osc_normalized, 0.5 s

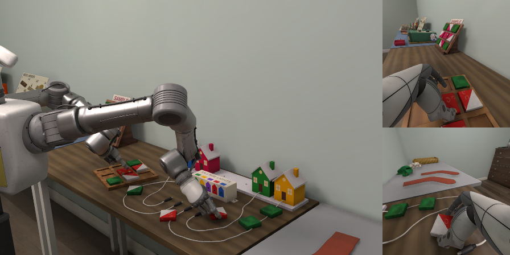R 341 -667 28, 36 -48 -80, -81 -58 -2, 34, tips 13 15 134, 16 82 135, 7 48 68, -11 46 61. L 535 -134 58, 51 -35 -79, -53 -85 3, 38, tips 13 -14 134, 16 -88 135, 7 -47 80, -11 -43 71. Base. Camera -885 -1223 745, 85 44 -29, 45 -89 -5

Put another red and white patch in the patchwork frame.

[0.156, 0.391, 0.258, 0.002, -0.009, 0.050, 0.64, 0.000, 0.000, 0.000, 0.000, 0.000, 0.000, 0.000, 0.000, 0.000, 0.000, 0.009, -0.001, 0.003, 0.427, 0.198, 0.000, 0.000, 0.000, 0.27, 0.000, 0.000, 0.000, 0.000, 0.000, 0.000, 0.000, 0.000, 0.000, 0.000, 0.000, 0.000, 0.000, 0.000, 0.000]
